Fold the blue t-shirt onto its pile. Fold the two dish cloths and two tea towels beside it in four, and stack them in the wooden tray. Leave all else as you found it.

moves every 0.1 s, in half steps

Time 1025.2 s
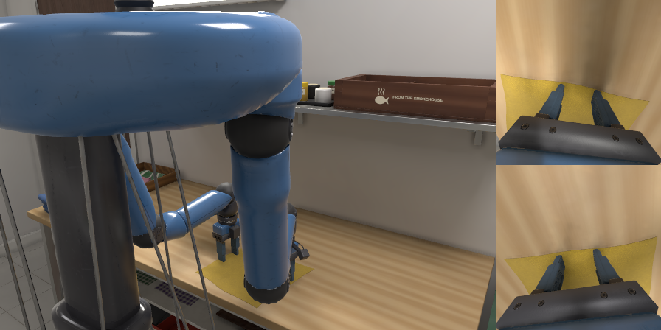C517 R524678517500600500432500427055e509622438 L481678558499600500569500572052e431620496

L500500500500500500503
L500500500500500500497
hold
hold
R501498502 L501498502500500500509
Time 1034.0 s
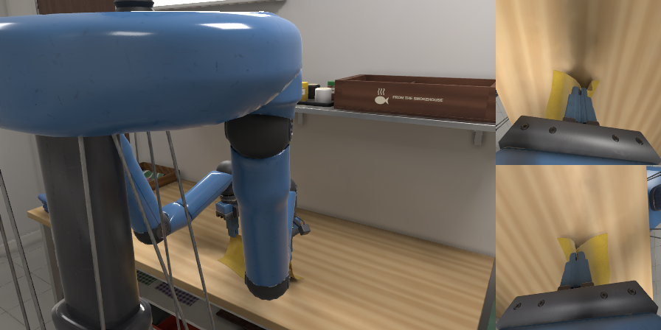C517 R526658519505600505429507430003e510621441 L485659562505600505572493569003e434618499

R533452517509508491500 L546452529508510489500
R539452521510510488500 L555452535510510488500
R544458521511512486500 L561458537512510487500
R544468521510512488500 L563466536512512487500
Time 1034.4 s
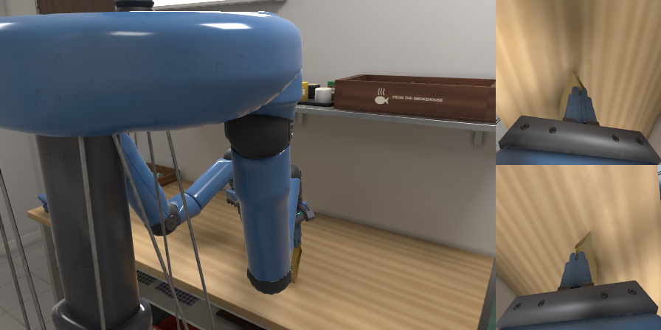C517 R534648523513599511425517436003e511620444 L496648568513599511576483563003e440614505

R544478521510512488500 L562478534510512488500
R544488521508510489500 L561488532508510489500
R543494519508510489500 L560494530508510489500
R544496521508510489500 L563496531508510489500
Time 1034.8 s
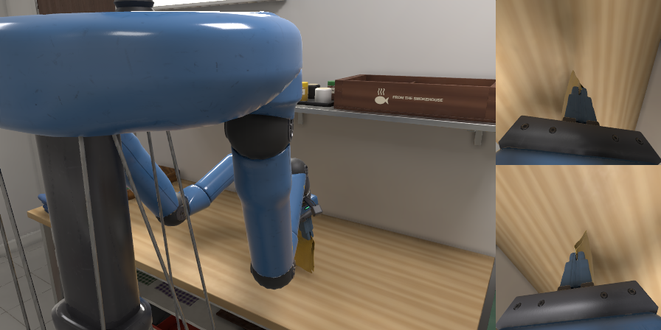C517 R544644528522596516422527444003e513619447 L510644576523596516579472555003e446610510

R546496520506510490500 L563496531508510489500
R546498520506510490500 L564496530506510490500
R547498521506510490500 L567496531506510490500
R551498521506510490500 L567496531506510490500
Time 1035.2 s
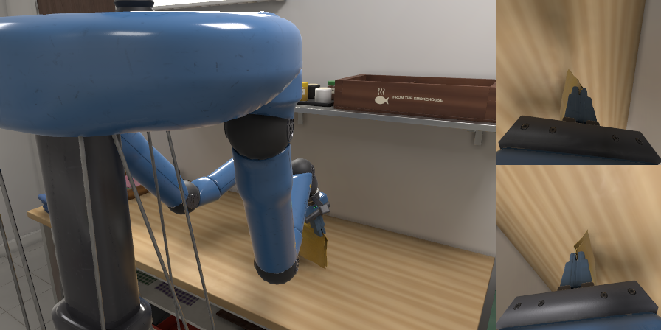C517 R556643533532593519420537453003e515617450 L526643584532593519581463546003e453603516

R548498521504510491500 L564498529504510491500
R539498516503510492500 L555498524504508491500
R531498513504506494500 L543498519504508494500
R522498509503504496500 L530498512503506496500
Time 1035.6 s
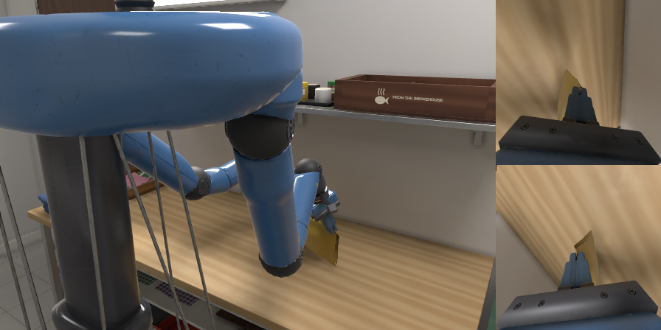C517 R565643537538591519419543459003e518616454 L539643589538591519581457540003e460595522

R513498504501504497500 L519498506
R505498502 L508498503
L501498502501500497500
hold
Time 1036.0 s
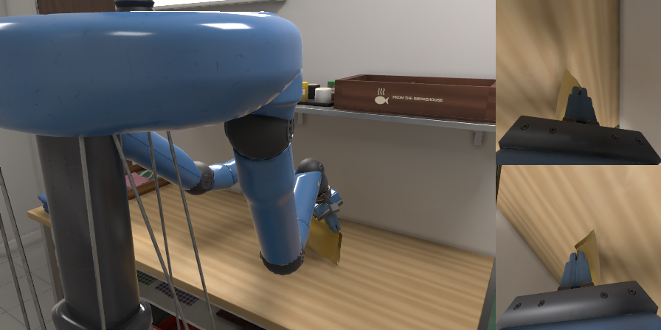C517 R567643538539590519419544461003e519615455 L542643591540590519581456538003e462593523

hold
hold
hold
hold
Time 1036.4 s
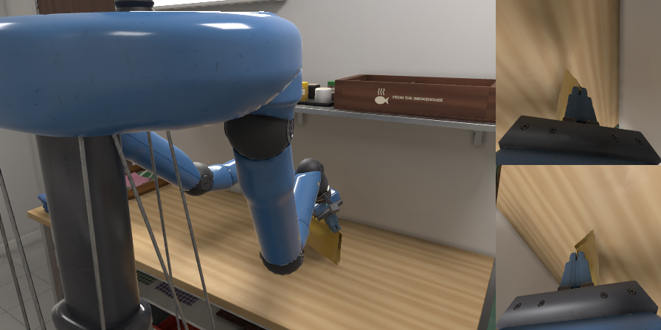C517 R567643538539590519419544460003e518615455 L541643591540590519581456538003e462593523

hold
hold
hold
hold
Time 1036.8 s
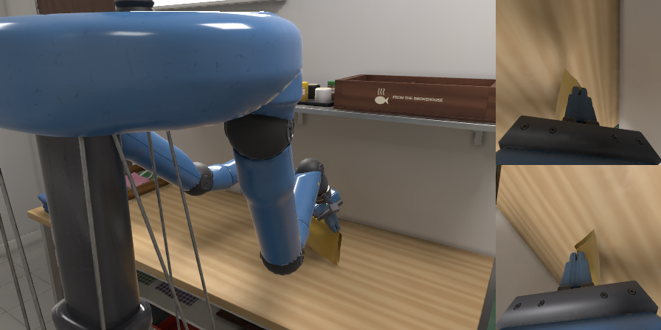C517 R567643538539590519419544460003e518615455 L542643591540590519581456538003e462593523

hold
hold
R494502496501500497500 L494500496
R485504492503500496500 L485502492503500496500
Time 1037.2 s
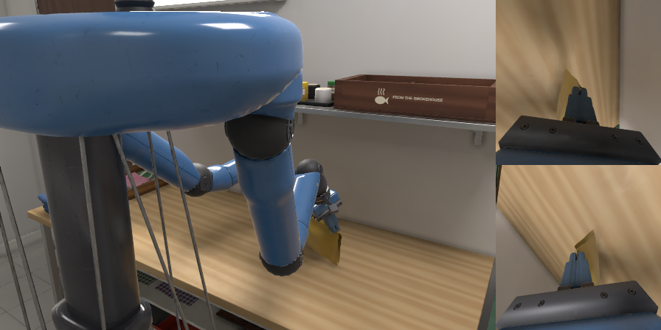C517 R566643537540590519419544461003e518615454 L541643590540590519581456538003e461594522

R477504489504500494500 L477504489504500494500
R470504486504500491500 L470508486504500491500
R463508480505500488500 L464510482505502488500
R458512479505500488500 L458514479505502488500
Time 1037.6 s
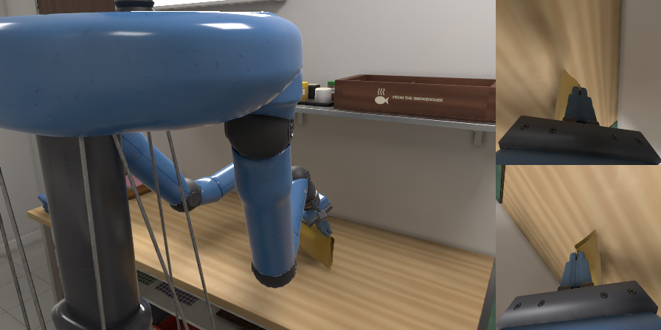C517 R560644534545586522422550462003e513619448 L535645587546586522578449536003e453603517

R455514478505500488500 L455514478505500488500
R455516478506500490500 L454514480505500488500
R455516478504500491500 L456516479504500491500
R457518477504500491500 L455518478504500491500
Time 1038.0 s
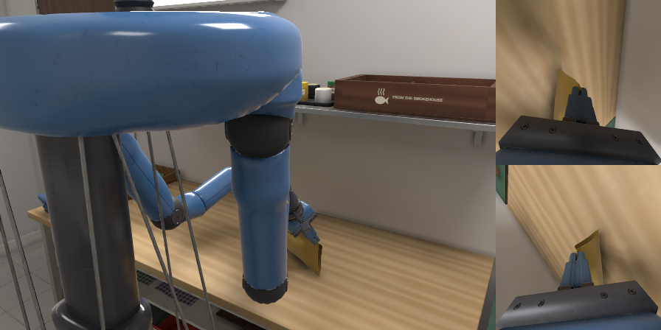C517 R549648529553581526427559464003e508622438 L524649582553581525573441534003e442612508

R458520479504500491500 L456520479504500491500
R455520478503500492500 L456520479504500491500
R455520478504500494500 L456520479503500492500
R456522479504500494500 L456522479504500494500
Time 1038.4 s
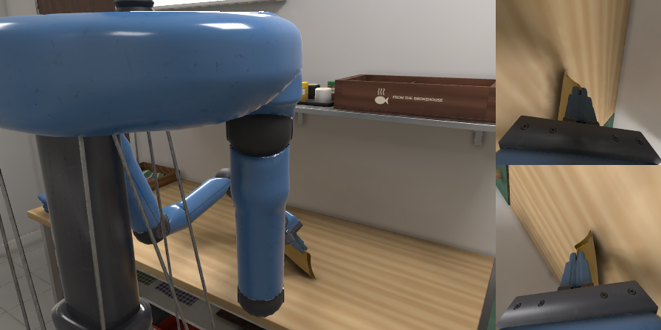C517 R539653524557577528431564466003e506623430 L514654577558577527569436532003e432618499

R458524479504500494500 L456526479504500494500
R458526479502500495500 L457528481502500495500
R459528480502500495500 L459528480502500495500
R462530481 L459528480503500496500
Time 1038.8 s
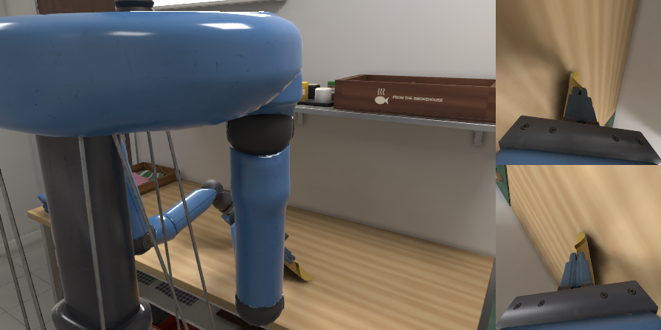C517 R529659520561574530434568467003e505624424 L504660573561574529567432531003e425622491

R463530480501500497500 L464528482503500496500
R464528482 L465530484
R467528483 L468528485
R470528484 L469526487
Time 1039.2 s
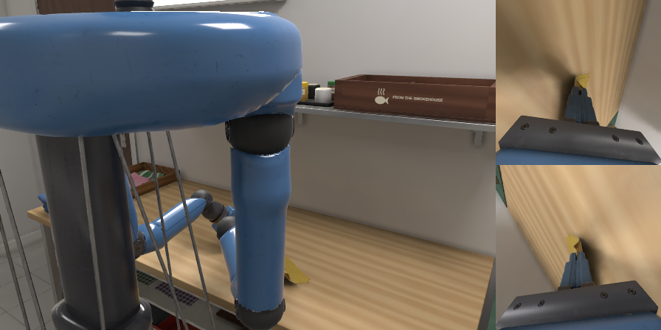C517 R522666516561573530435568468003e505624421 L496666569562573529566431531003e419623484

R476522488 L474522488
R481518489 L479518490
R486514494 L486514494
R491510496 L491510496
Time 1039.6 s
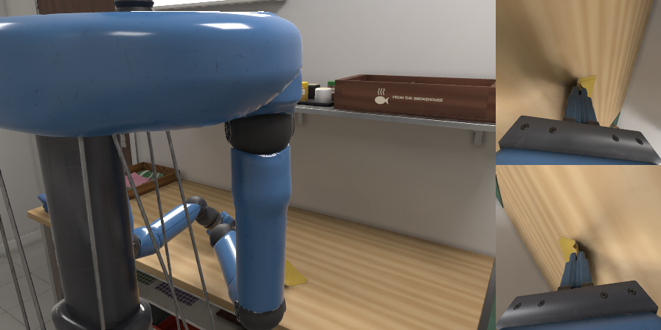C517 R518669514561573530435568468003e505624420 L492670567562573529566431531003e417624481

hold
R499500498
L500500500
hold
R499500498
R496504497 L495504498
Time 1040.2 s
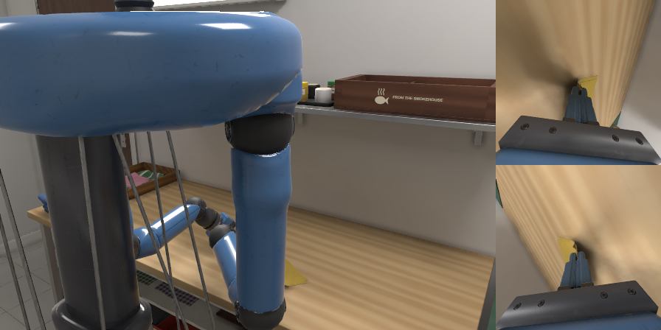C517 R517670513561573530434568468003e505624419 L492671567562573529566431531003e417624480

R491508496 L491508496
R488510495 L488510495
R487512493 L486510494
R487510493 L486510494
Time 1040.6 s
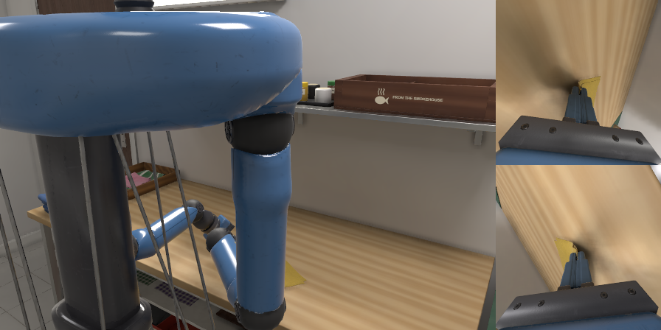C517 R515672512561573530435568468003e505624419 L489673566562573529566431531003e416624478

R490506494500500500510 L489508496500500500510
R494504496 L495504498500500500509
L499500498
hold
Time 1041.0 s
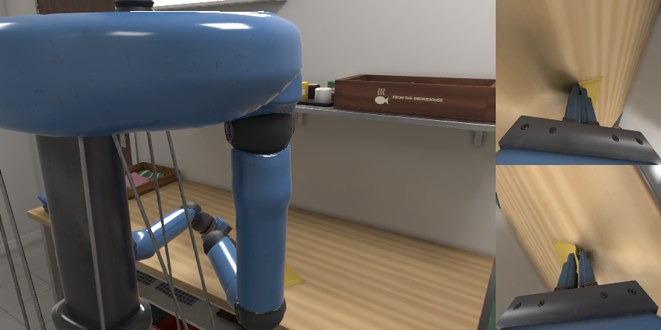C517 R513673512561573530435568468010e505624419 L488674565562573529566431531003e415624477

hold
hold
R500498500500500500507 L500500500500500500508
L497498499
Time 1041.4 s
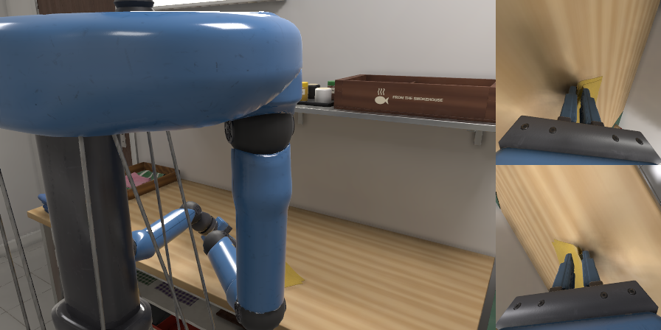C517 R513673512561573530435568468020e505624419 L488674565562573529566431531012e415624477

R496498497 L496498497
R491496496 L493496495
R488494495 L488494495
R485492492 L483490493
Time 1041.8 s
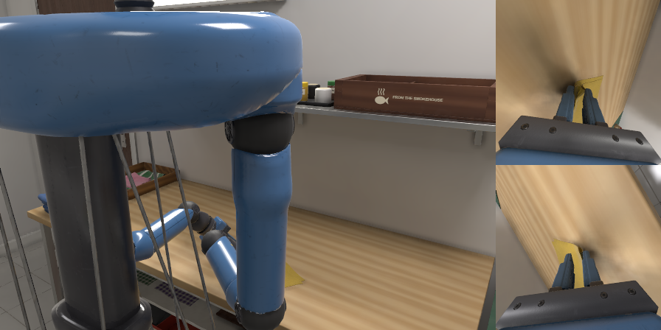C517 R512672511561573530435568468020e505624419 L486673564562573529566431531020e414624476

R479488488500500500503 L479488490
R476480488 L474482488
R473474487500500500506 L473474487500500500506
R473472487 L474470488
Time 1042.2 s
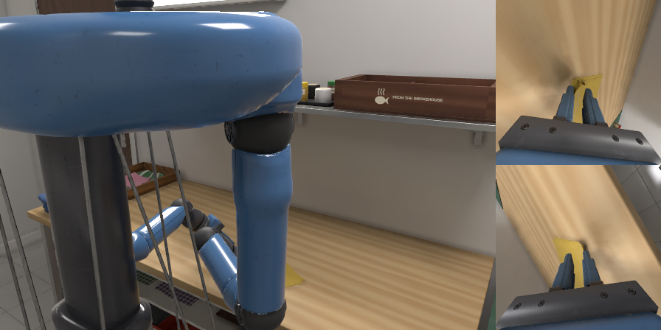C517 R507668508561573530435568468021e505624418 L481669562562573530566431531020e412624472

R477470489 L477470489
R487480493 L486482494
R496494497 L496496497
hold
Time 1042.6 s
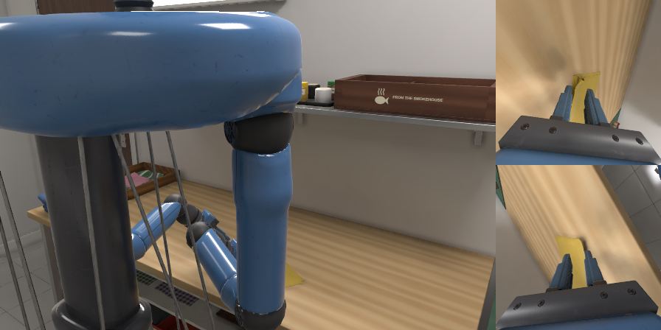C517 R503664506561573530435568468026e505624418 L478665560562573530566431531026e411624469

hold
hold
L500498500
hold
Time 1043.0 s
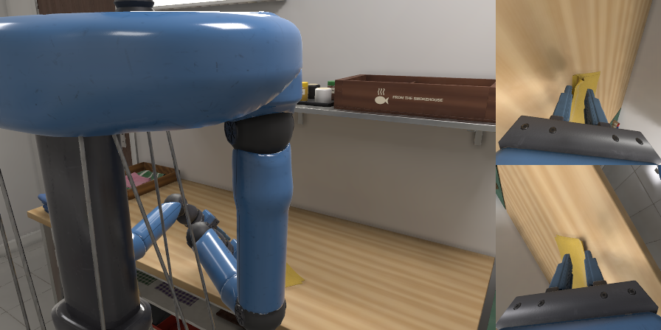C517 R503664507561573530435568468026e505624418 L478665561562573530566431531026e411624469

hold
hold
R506496504498496501500 L499496498497496499500
R512492505495490503503 L498494496494490501503
R517488507493486504500 L499490494491486500500
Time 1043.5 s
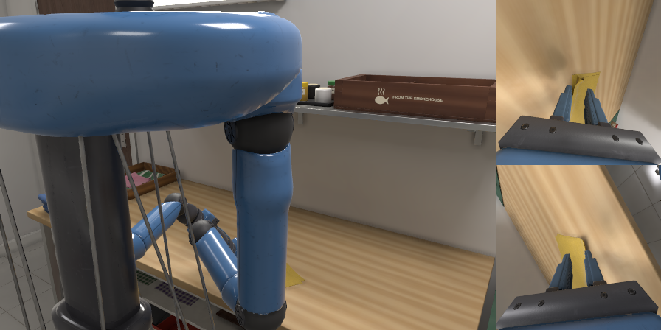C517 R505663507559574531435567464026e505624418 L478664560561574530565432535026e411624469

R521484512490480503505 L501486493488482499504
R526482516487474504500 L503484492485476501500
R532480520485470505500 L504484489482472500507
R531482522485468505500 L504486487482472500500
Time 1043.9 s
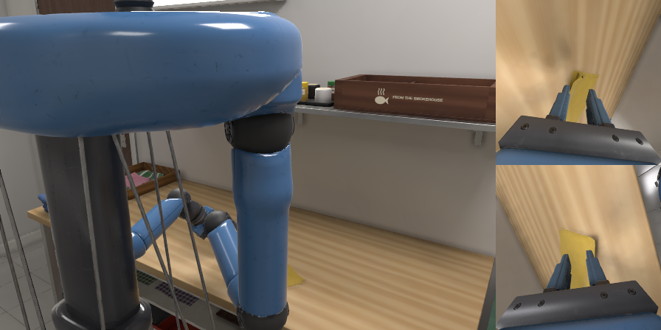C517 R511660511550579534441560446031e506624416 L478661558555577532557437553033e410624468

R529484521483468506504 L504488487482472500500
R528488524483468506500 L507490487482470500500
R525490528485468505500 L510492488482470500504
R523492529484468504500 L512496487482472500500
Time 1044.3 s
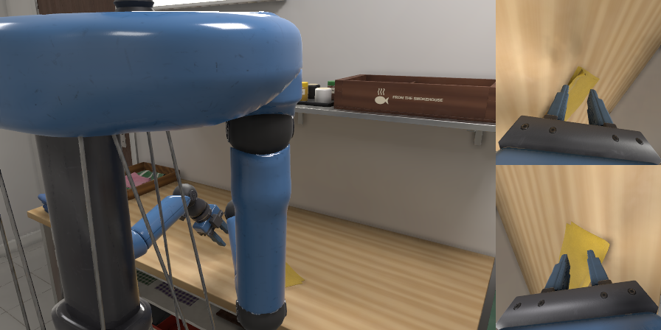C517 R516657515539585534453551428035e505624419 L479659556549581533545444570037e410624469

R521496528482468504504 L512496487480472501500
R518498531483468506500 L513498489480470501500
R516500532485468505500 L514502488482470500504
R516504532485468505500 L518504487481472498500
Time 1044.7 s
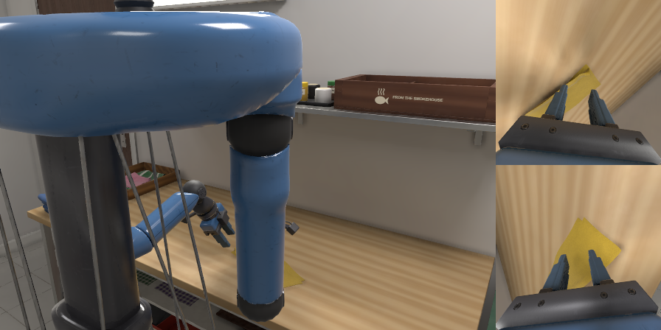C517 R521656523526592531473537411039e505623428 L482659553540586531524457587041e412624472

R514506533483468506504 L519504484481472498500
R513506536483468506500 L519506484480470501500
R512508537483468506500 L521510485480470501504
R511512539483468506500 L525512483482470500500
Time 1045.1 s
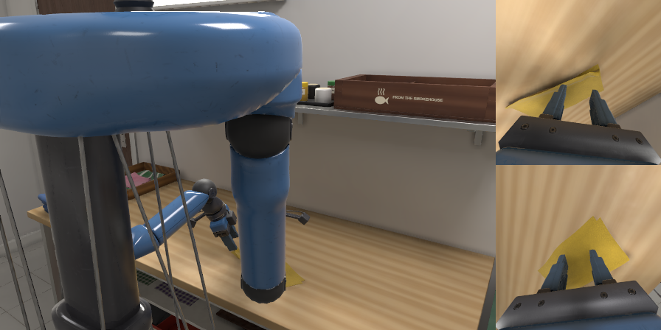C517 R524658531514596523495524403043e508621440 L487660549534590526503471596045e415624476

R509514540483468506504 L527514482482470500500
R507516541485468505500 L529516481479470499500
R505520542485468505500 L528518479479470499503
R504522543483468506500 L529518479482472500500
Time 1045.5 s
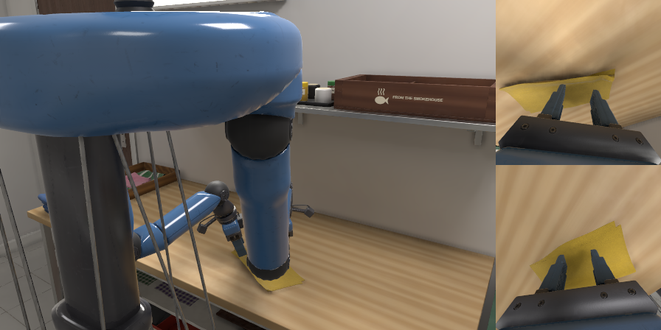C517 R526662540505599513519512403047e511616455 L493664545529594520480485597048e419624479

R503522546485470505503 L532520479482472500500
R503520541487474504500 L529520483484474499500
R501518533488478504500 L524518486487480500500
R499514525493482504500 L519512488489486501500
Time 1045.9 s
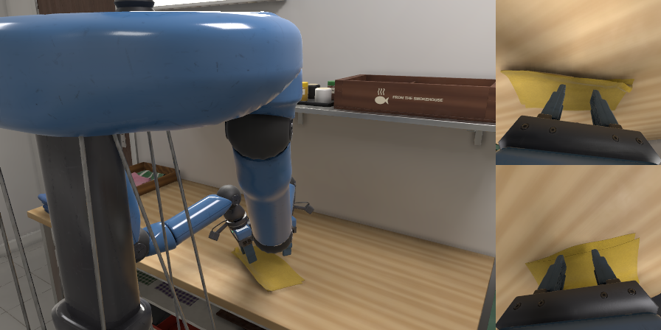C517 R526667549500600503537503407050e514608469 L499668541525596515464495593048e424623483

R497510517495488503500 L513508491493490499503
R500504509 L508504494497494499500
R501500502500498500500
hold
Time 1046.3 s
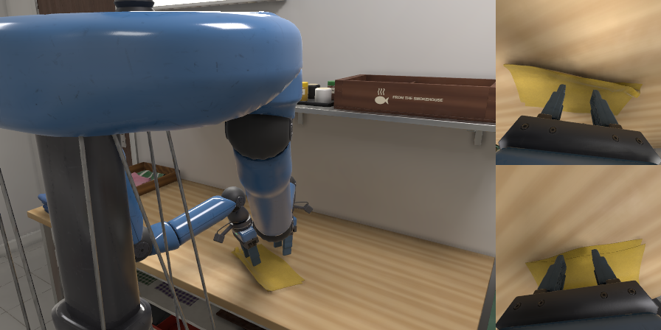C517 R526669552498600499544500410050e514604474 L502670540524596512457499590051e425623483

hold
hold
hold
R498504501 L498502501
R498508501 L500504500
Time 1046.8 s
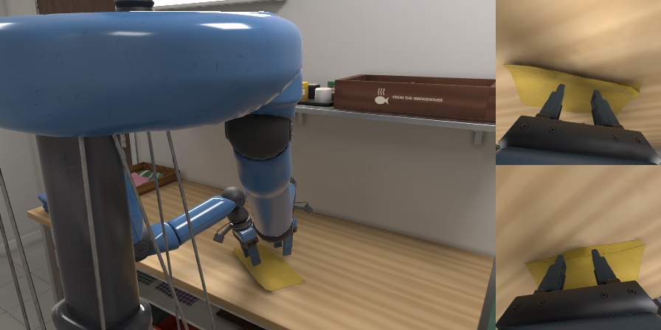C517 R526669552498600499544500410050e514605473 L502670540524596512457499591051e425623483

R499512498 L500506500
R499514498 L500508500
R499518498 L500510500498500501500
R497520499 L500514500
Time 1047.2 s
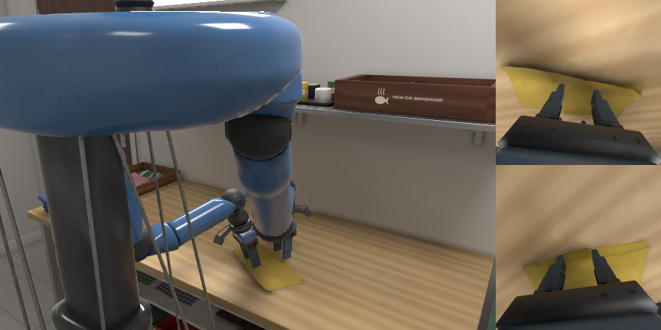C517 R526673551498600499544500410050e514604474 L502672540524596511457500591051e425623484

R498518501 L500514500
R500516500 L500514500
R500514500 L502514499
R500510500 L499512498
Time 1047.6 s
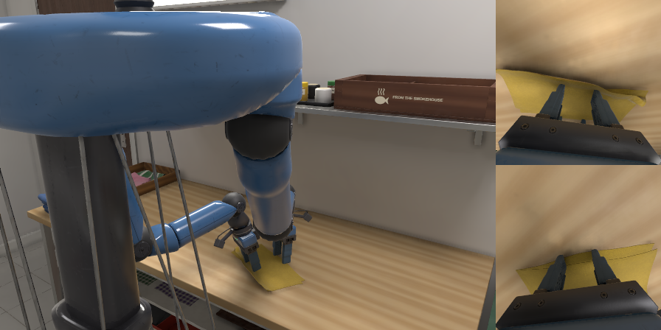C517 R526677552498600499544500410050e514604474 L502675540524596511457500591051e425623484

R500506500 L500506500499500498497
R500504500 L500504500
R500502500 L500502500500500500500
hold
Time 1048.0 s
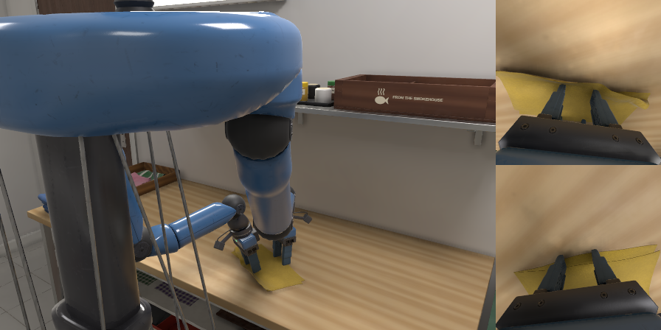C517 R526678552498600499544500410050e514604475 L502676540524596511457501590048e425623484

hold
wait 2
R500502500 L500502500500500500503
R500504500 L500504500
R500504500 L500506500
